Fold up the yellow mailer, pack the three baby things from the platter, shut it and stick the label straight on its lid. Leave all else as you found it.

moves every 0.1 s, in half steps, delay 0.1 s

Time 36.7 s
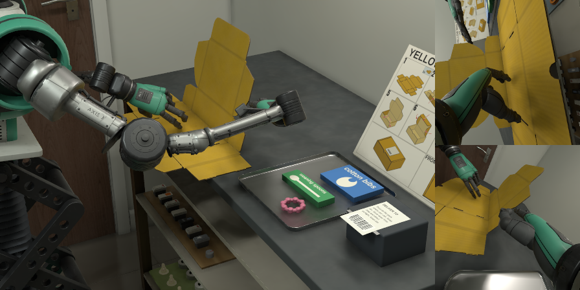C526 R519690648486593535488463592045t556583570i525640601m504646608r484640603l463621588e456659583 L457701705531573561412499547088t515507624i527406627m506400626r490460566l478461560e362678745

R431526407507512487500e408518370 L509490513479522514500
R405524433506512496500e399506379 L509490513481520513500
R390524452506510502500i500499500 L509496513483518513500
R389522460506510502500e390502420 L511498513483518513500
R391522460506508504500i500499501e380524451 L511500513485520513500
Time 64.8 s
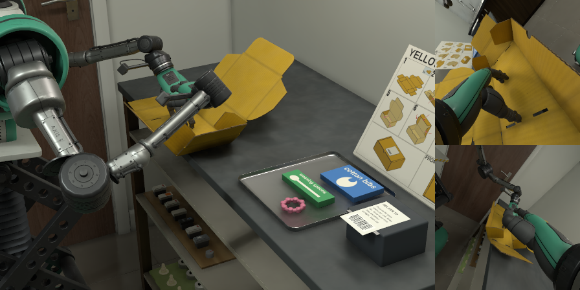C526 R475673640488593536471463588037t555589571i525638603m504645609r483638604l464621588e431664553 L466705712520598509452502588092t515507624i524399625m506400625r490460566l478461560e368672749

Rt500455540m500444512l506473516 L505474512502500504500t504491502
Rt468440543i498468506m500470501 L497436516502500502500
R500498506t454452529m500491499r501488500l503490503 L483402517t497506499i501493500
R496496526494498498500t464467512m500497499l502493502 L456396523496498500500t496508498i501485498
R496494554488498495500t483484502r500495500 L432410533488496503500t497507498i501485498
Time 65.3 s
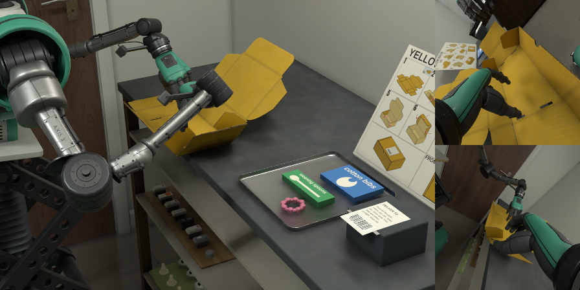C526 R475673641488593535471463588045t528523624i521582625m504583626r488585622l472588608e431664553 L464691716519598509452501588080t517501626i524412627m506400625r490460566l478461560e370669752

R498490576485498493500t492493500 L407442543480494505500e418490532
R499490588483498493500t494498499 L391470546474492506500
R499490590483498493500t497499499 L381488547470490506500
R499488588483498493500 L381496543470490506500
R498490580485498493500 L388508534474490504500e358456509
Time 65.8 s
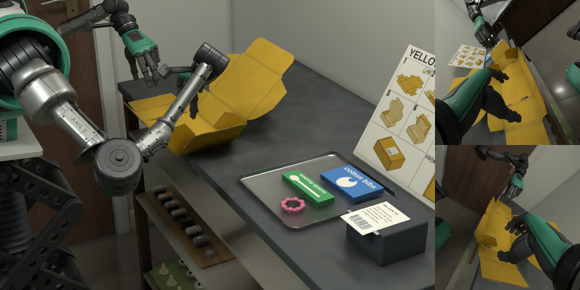C526 R475671660492597521467478592055t515512624i521582625m504582625r487582622l472585609e444662565 L439679726516598491446517582091t516506624i524400626m506400625r490460566l478461560e347665760

R497490572487500493500 L401518523480490501500e372476483
R497492570488500495500 L407528515482490499500e391526438
R500492578486498495500 L401546511484488495500e390558394
R498498582483498493500 L400566509488482495500
R498510578485498493500 L416580508496476500500
